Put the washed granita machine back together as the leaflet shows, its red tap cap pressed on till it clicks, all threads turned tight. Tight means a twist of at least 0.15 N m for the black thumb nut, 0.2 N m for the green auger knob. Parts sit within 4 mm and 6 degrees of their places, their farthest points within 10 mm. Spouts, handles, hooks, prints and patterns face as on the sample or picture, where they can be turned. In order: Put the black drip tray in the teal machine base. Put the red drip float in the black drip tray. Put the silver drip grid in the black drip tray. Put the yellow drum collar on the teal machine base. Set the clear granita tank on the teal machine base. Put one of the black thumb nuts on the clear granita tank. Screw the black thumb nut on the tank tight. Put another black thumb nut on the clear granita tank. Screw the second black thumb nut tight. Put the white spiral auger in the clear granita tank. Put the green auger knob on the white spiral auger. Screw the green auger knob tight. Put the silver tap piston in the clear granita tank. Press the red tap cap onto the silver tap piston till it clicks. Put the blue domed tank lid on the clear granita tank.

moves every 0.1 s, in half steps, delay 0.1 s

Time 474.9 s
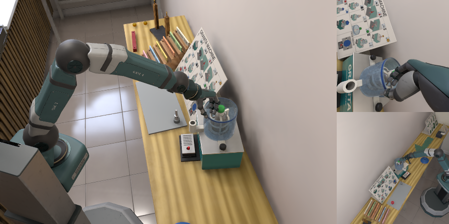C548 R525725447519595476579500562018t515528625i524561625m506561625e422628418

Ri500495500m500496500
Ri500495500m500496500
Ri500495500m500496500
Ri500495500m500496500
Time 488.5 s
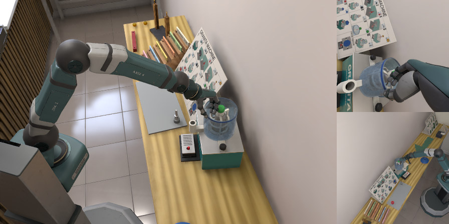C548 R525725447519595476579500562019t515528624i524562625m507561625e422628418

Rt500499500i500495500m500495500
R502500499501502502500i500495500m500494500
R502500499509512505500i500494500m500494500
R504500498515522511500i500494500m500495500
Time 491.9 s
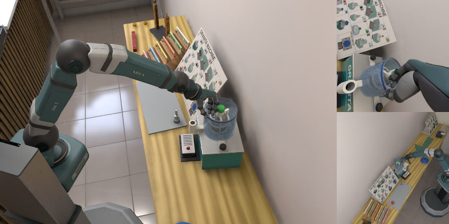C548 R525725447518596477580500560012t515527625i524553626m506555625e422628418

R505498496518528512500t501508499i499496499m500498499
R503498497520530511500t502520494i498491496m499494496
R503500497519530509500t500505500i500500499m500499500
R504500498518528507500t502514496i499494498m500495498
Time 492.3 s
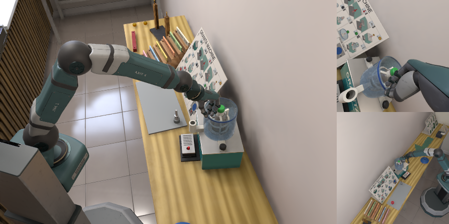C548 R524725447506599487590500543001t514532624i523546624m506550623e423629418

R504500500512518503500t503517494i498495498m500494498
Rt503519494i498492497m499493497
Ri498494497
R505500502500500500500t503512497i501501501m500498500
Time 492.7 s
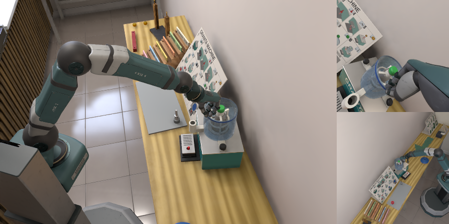C548 R524725446503600494594499534000t513536623i521539621m506546623e423629417

Ri501505502m500499500
Rt503509498i500501501m500497499
Rt504510497i500499499m500496498
Rt504511496i499497499
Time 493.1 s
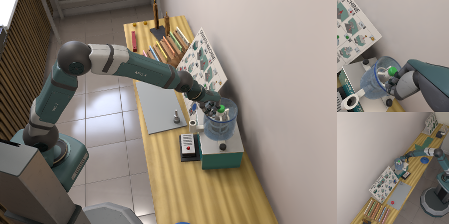C548 R525724447502600494594500533000t513538623i522543623m506546624e423629417

hold
Rt503505498i501504501m500503500
Rt502492501i503518504m501515502
Rt502484502i503526503m501521502
R501502502497496499500t502482502m500522502
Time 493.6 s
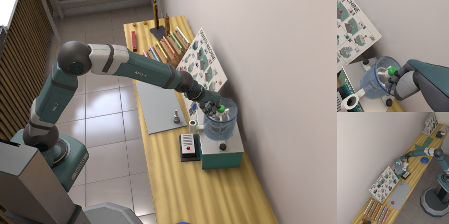C548 R525724447502600494594500533000t513537623i523547624m507550624e423629417

R497504503487482495500t502481501i499515499m499515500
R495502504478466490500i499509499
R495500504471458484500t500497500
R496502506471458484500t500510500i500495500m500497500
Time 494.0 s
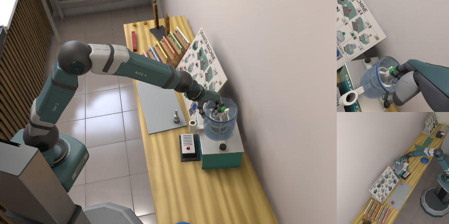C548 R525724447509598485588499548039t516517624i524572625m506570625e422628418

R498504505480472489500t500508500i500496500m501497501
Rt500507500i500495500m501497501
Rt500505500i500495500m501497501
Rm500496500
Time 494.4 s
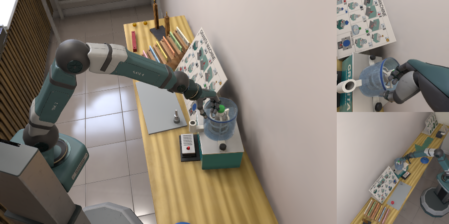C548 R525725447519595476579500562028t516525624i524568625m506566625e422628418

R501502502500500500500t500504500i500495500m500495500
Rt500504500i500495500m500495500
R500500500t500499500i500495500m500495500
Rt500499500i500495500m500495500
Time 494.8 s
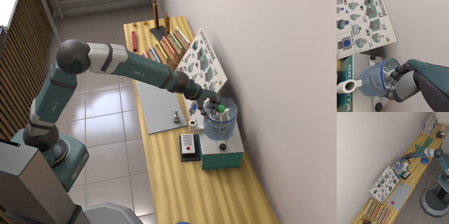C548 R525725447519595476579500562019t515528624i524562625m507561625e422628418

Ri500495500m500495500
R500500500501502502500i500495500m500495500
R502500499509512505500i500495500m500495500
R502500499515522511500i500494500m500495500
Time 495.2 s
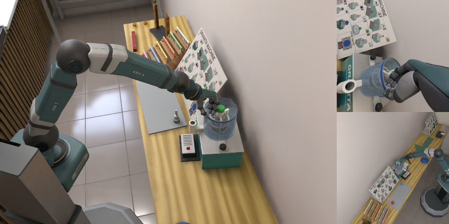C548 R525725447518595476579500561014t515527624i524557626m507556625e422628418

R503498497518528512500t500506499i499498499m500498499
R503498497520530511500t501519495i498493497m499493496
R503498497519530509500t503532489i496487494m498488493
R503498497518528507500t505538482i496484492m498485490
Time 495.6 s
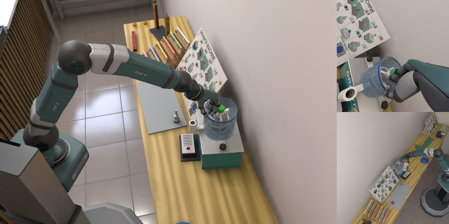C548 R524725447506599487590500543003t514531624i523550624m506549623e423629417

R506498499512518503500t505534484i497489494m500490494
Rt506528486i498491495m501491495
Rm500491495
Rt502503500i499505502m501504502
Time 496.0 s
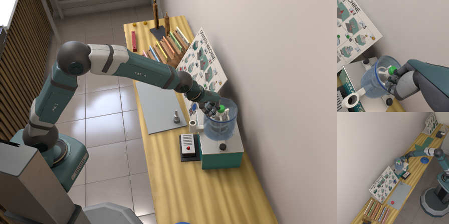C548 R524724446502600494594500534000t514540622i524543622m505545621e423629417

Rt504517494i498498499m500498498
Rt505530485i497491495m499492494
Rt506533483i497488494m499489493
Ri497488494
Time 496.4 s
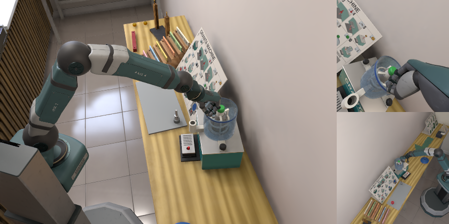C548 R524724446502600494594500534000t514540622i522546623m506546622e423629417

Rt506530485i498489494
Rt504520491i500497498m500499498
R506502504t502498499i502512502m501514502
Rt501481502i503523503m501526504
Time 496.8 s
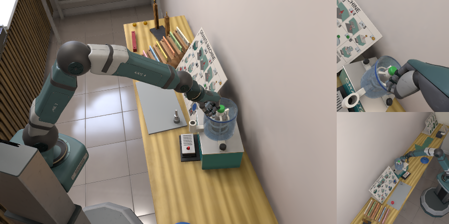C548 R524724446502600494594500534000t514540623i521547623m506546622e423629417

R506502504499498498500t501477502i503525502m501523503
R500504504489482494500t502477502i501518501m500516502
R494504502476466490500t502482500i500508500
R495500504471456484500t501496500m500504500
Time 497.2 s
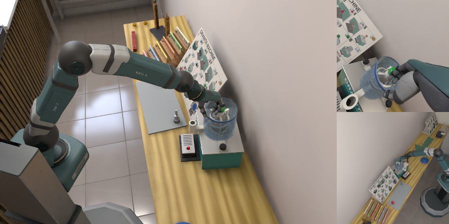C548 R525725447504600491593500538034t515521624i525571625m507570625e423629417

R496502506471458484500t500511500i499495500m500496500
R496504506482472488500t499510500i500495500
R498506505491488495500i500495500
Rt500505500i500495500m500496501
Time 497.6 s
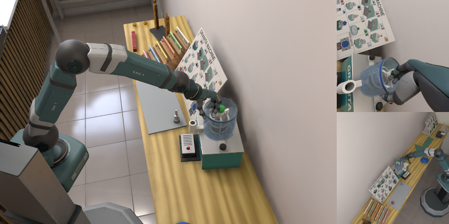C548 R525725447519595476579499561029t515524624i524569625m506567625e422628418

Ri500495500m500497501
R501500502i500495500m500496500
Rt500504500i500495500m500495500
Rt500505500i500495500m500495500
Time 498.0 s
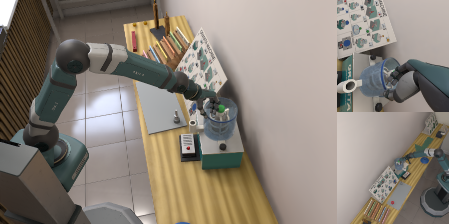C548 R525725447519595476579500562022t515527624i524564626m506563625e422628418

Rt499500500i500494500m500495500
Rt500499500i500494500m500495500
R502500499501502502500i500494500m500495500
R502500499507512506500i500494500m500495500
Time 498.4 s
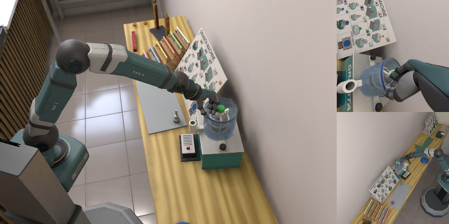C548 R525725447519595476579500562015t515528625i524558626m506557625e422628418

R503500497515522511500i500494500m500495500
R503498497520528511500t500507499i499497499m500498499
R503498497520530511500t501520495i498492496m500493496
R503498497520530511500t503533488i496486493m499488493
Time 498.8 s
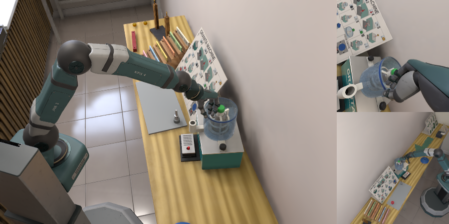C548 R525725447509598484588500548008t515529625i523551626m506552625e423629418

R504498498518528507500t505539482i496484491m499485491
R507498501512518503500t506535483i497490494
Rt506528486i498493496m500490494
Ri498493496
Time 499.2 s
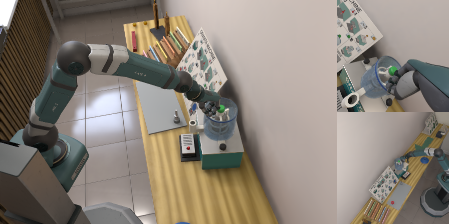C548 R524724446502600494594500534000t513540622i521541621m505546621e423629417

Rt506529485i498492496m500490494
hold
Rt507530484
Rm500489493
Ri498490494
Rt507529486i498491495m500490494
Rt505519492i500500499m500498498
R504502500t504498500i502513503m501514502
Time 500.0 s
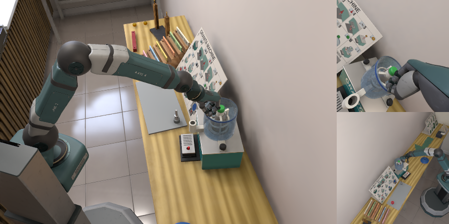C548 R524724447502600494594500534000t512540622i521542622m505546622e423629417

Rt503482502i503525503m501526503
R505502502497496499500t503478502i503526503
R500502504489482494500t502478502i501520501m501517502
R495504504478466490500t501483501
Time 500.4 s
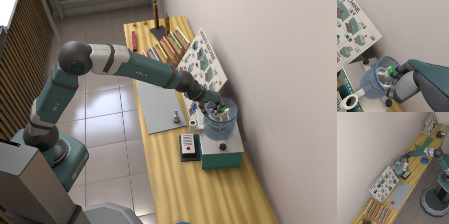C548 R525725447503600493593500535028t515525624i524566625m506569625e423629417

R495500504471458484500t500496500
R496502506471458484500t500511500i500496500m501496500
R497504508480472489500t500510500i500496500
R498506505
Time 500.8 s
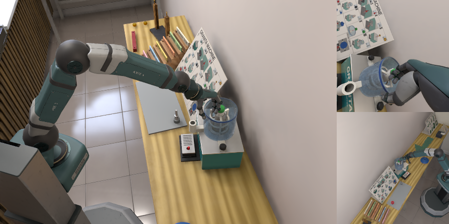C548 R525724446517596477581500559034t515521624i524571625m506569625e422628418

R501504502497496499500t500505500i500496500m500496501
Ri500496500m500497501
Rt499504500i500496500m500496500
Rt500505500i500496500m500495500
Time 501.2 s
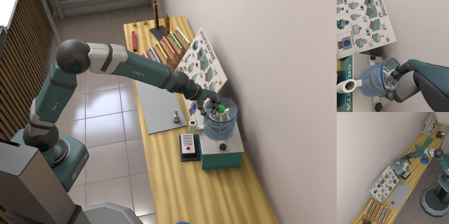C548 R525725447519595476579500562022t515528625i524565625m506563625e422628418

Rt499500500i500496500m500495500
Rt500499500i500496500m500495500
Ri500496500m500495500
Rt500497500i500507500m500509500
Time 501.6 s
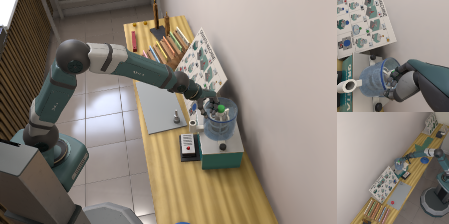C548 R525725447519595476579500562017t515528625i524561625m506558625e422628418

Rt500492499i500513500m500516500
Ri500512500
Rt500495500
Rm500509501
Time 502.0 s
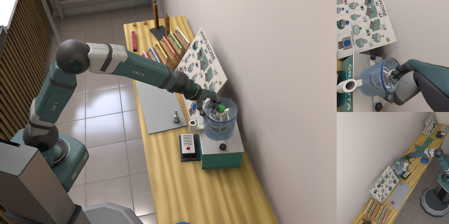C548 R524725447519595476579500562035t515520624i524573625m506568624e422628418

Rm500509501
Rm500510501
Rm500511502
Rm500511502
R503502503m500511502
Rm501512502
R503502503500502500500m501512502
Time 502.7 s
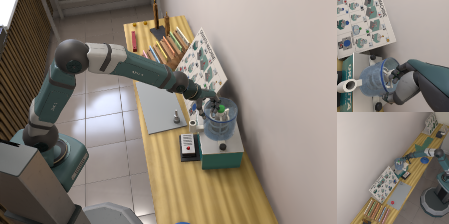C548 R524724447519595476579499562037t515520625i524573625m506571624e421628418

R505502502506506499500m501512502
R507502501512512497500m501509502
R512496502521520493500m501508502
R514494503527526491500
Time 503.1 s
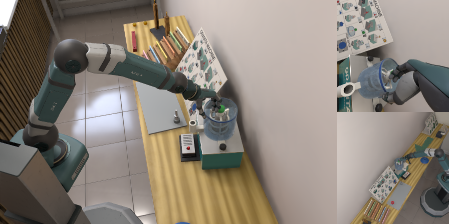C548 R525724447520596481582494557039t515520625i524573625m507575625e421628418

R513494501527524491500m500506502
R512490502520516491500
R509490501510508493500
R509488501505504496500i500503501m499508501
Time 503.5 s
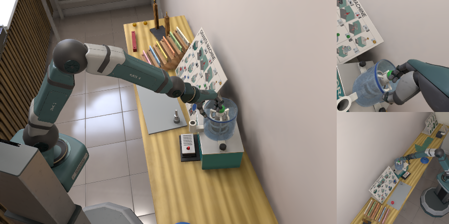C548 R526724448523597493589482542038t515520625i524571625m507573626e420627417

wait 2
Rt501501499i501504500m499509500
Ri501505500m498509500
Rt501502500
Ri501506501
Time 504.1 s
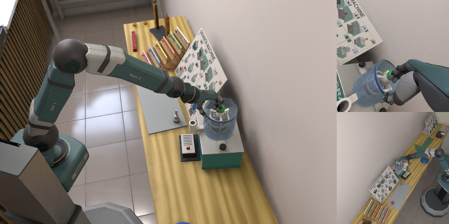C548 R527723448523597493589482542039t515519624i524571625m506575626e420627417

R503500501m500499500
R500502511499498498500t500499500m501494499
R503502523500496500500t500499500i501505501m501493499
R509502527500496500500m501495499
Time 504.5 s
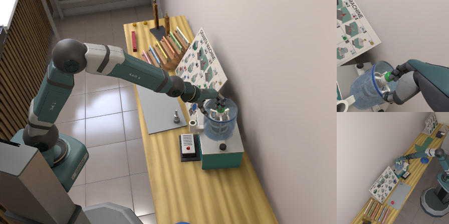C548 R527722448524597494589481542039t515521624i524572625m505578626e420627417

R517504525i501506501m501498500
R524504516i500506501
R529506507t503507500i499500500
R532506497t503512499i499497499
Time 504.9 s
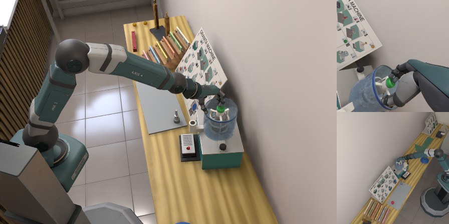C548 R530722453524597494588481544052t513509625i524578626m507573625e423629419

R530508489501504497500t502518499i500496499
R524510481501504497500t500523498
R509506475501504497500t499506499
R491502473500504500500t499499500
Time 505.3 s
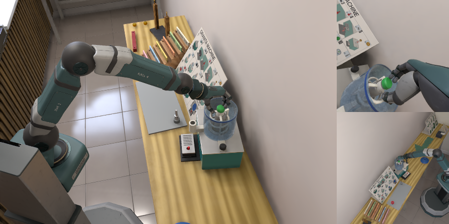C548 R535722451524597494589481542036t516522624i524574625m507573625e425630418

R483502475500504500500t499495501i499497500
R479504481
R472504490i498491499
R469504504499498503500i499488499
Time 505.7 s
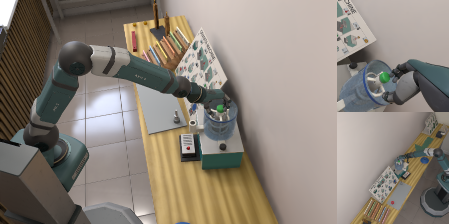C548 R532722446525597494590480539042t515521624i524582626m507573625e423629417

R471504514499496503500i499487499
R483506522499494503500i500491499
R492508527499494503500
R504506529i500498500
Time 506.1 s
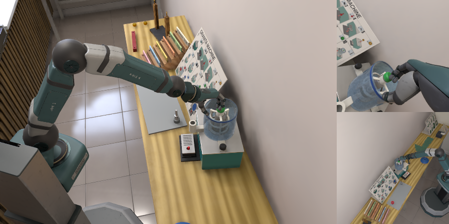C548 R528722448525597494589480541036t515521624i523571625m507573625e420627417

R515502524500496500500i501504501
R525502518i501506501m500503501
R531504511500500500500t505508500
R532504497500502500500t506514499i500508501
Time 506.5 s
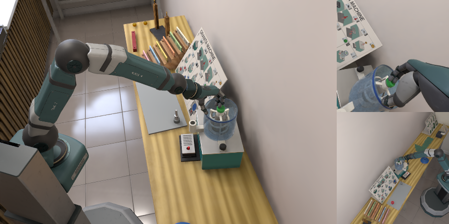C548 R529722452524597494588481544045t511510625i524567624m507573625e422628419

R533504486502504499500t507519499i500511502
R530506474502506499500t508524499i500514503
R522510469502506499500t504529498i500506501
R506512473501504497500t499522498i500499500
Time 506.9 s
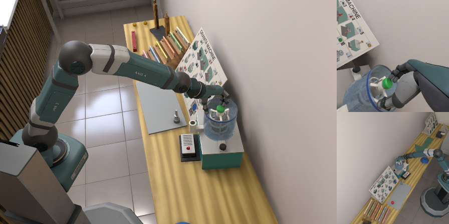C548 R533721451523597494589482542051t519508625i524575626m507574625e424630418

R485502476t497500500
R474502481t497492501i499495499
R472504490i499492499
R469504504i499488499
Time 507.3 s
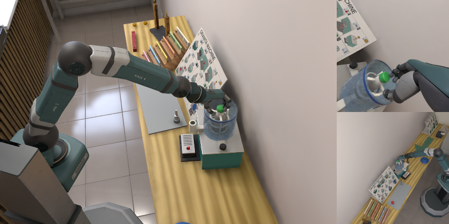C548 R532722446525597494590480540038t517525624i524582626m507574625e423629417

R471504513499496503500t499498500i500487499
R485506511t499498500i500490499
hold
Ri500494499
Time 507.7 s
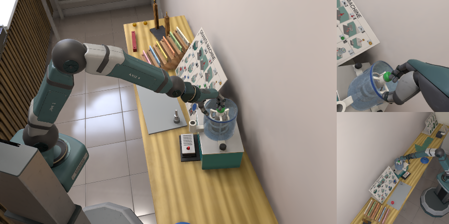C548 R527722448525597494589480541037t515521624i524570625m507574625e420627417

Ri500503500m500499500
Ri500505501
Ri500505501
hold
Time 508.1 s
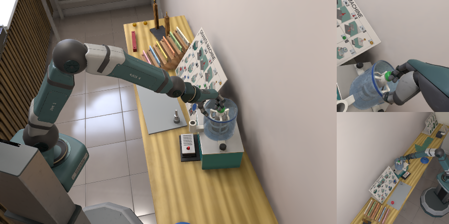C548 R527723448524597494589481541037t515520624i523571625m507573625e420627417

Ri500503500
R498500501i501503500
R492500497i501504500
R484498494t500505500i501497500m500495500
R487490495494496501500i500496500
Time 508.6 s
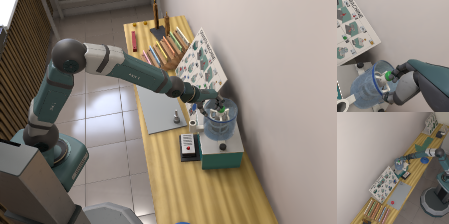C548 R526722447524597494589481541037t515521624i524573625m507572625e419626416

R494480501486488504500m500495500
R501472508469470509500t500504500i500496500m500496500
R502472514452452514500t500501500i500499500m500499500
R500478515444438517500t501506499i499497500m500497499
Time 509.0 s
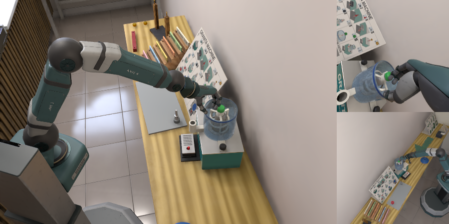C548 R525718447522596482582492556027t515526624i524568625m507567625e418625416

R497484514443432520500t500502500i499499500
R495494513444426522500t501506499i499497500m500496499
R494498511447422523500t500501500i500499500m500499500
R492504508451418523500t500506498i500497499m500497499
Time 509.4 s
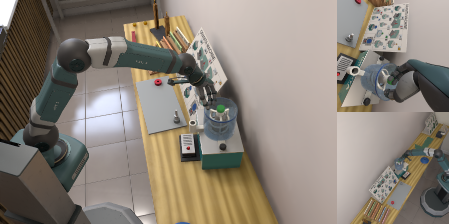C548 R524715449525586456544530585020t516530624i523566625m507564624e422629420

R491506504456416525500t499497501i501500500m500502501
R489510500460414528500
R490516498465412530500m500503501
R492524492471412530500
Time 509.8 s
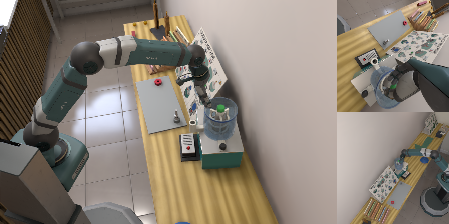C548 R523716450540577451484559579021t515529624i524565625m507565625e429635424

R494530492478416531500t500505500i500496500m500495500
R497530493486440523500t500506500m500495500
R498526496493468514500i500496500m500495500
R499516498498490505500t500505500i500496500m500495500
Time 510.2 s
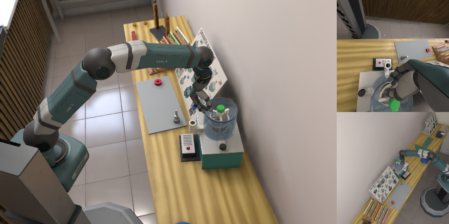C548 R522722449548579463439561551014t515532625i524562625m507560625e435642427

R502512499499508503500t500505500i500496500m500497501
R508510503500540500500t500505500i500495500m500498502
R517508508500572500500t500505500i500495500m500498501
R525508509500598500500t500505500i500495500m500497501
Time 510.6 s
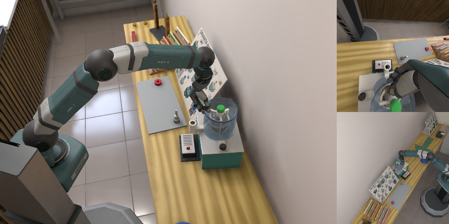C548 R522722450537580453450560563002t515538625i524557625m506553625e439646428

R530510509500612500500t500505500i500495500m500497501
R533506506500618496500t500502500m500500501
R536506502500618496500t500505498i498497499m500498499
R539506499503618492500t501511496i497495498m499495497
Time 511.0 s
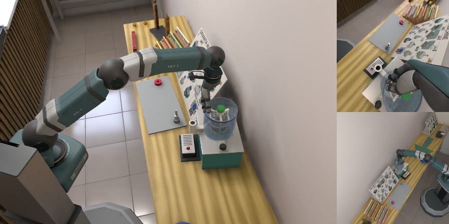C548 R523723450497579439501561579000t515541625i526553626m507552626e445655429

R537506495503618492500t501516494i497494497m499492496
R522498486503618492500t501507498i499497499m500496498
R518494477504618494500t500502499i499499500m499498499
R526504469504620498500
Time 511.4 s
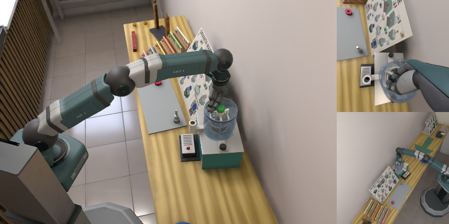C548 R526722451457581460561558553000t516544624i524552625m507549625e449662427

R522514469502620504500
R508512477501618506500m500502501
R496502480500616504500t501504499
R493498479501616502500
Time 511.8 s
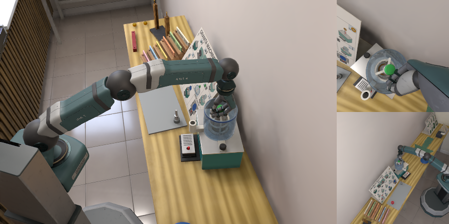C548 R529724446442580513578560483000t515543624i523552625m506551625e449659421

R491498478500616500500
R484498483500616500500
R480500484500616500500
R477504486501616502500
